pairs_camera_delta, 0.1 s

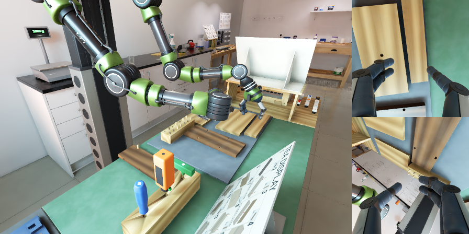R 128 -33 814, -14 28 95, -37 87 -31, 35, tips 0 -26 145, 12 25 147, -12 25 147. L 399 -16 965, 20 81 56, 65 32 -69, 68, tips 0 43 146, 12 -42 147, -12 -42 146. Base. Camera 534, -1 -89 -46

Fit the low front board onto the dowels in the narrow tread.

R: position x=+0 y=+0 z=+0 grip=+1 thumb thumb_x=+0 thumb_y=-1 thumb_z=+0 index index_x=+0 index_y=+0 index_z=+0 middle middle_x=+0 middle_y=+0 middle_z=+0 | L: position x=+27 y=+9 z=+2 rotation rx=-5.6 ry=-9.3 rz=+2.3 grip=+1 thumb thumb_x=+0 thumb_y=+1 thumb_z=+0 index index_x=+0 index_y=-1 index_z=+0 middle middle_x=+0 middle_y=+0 middle_z=+0 | base forward=+0 left=+0 turn_left=+0.0
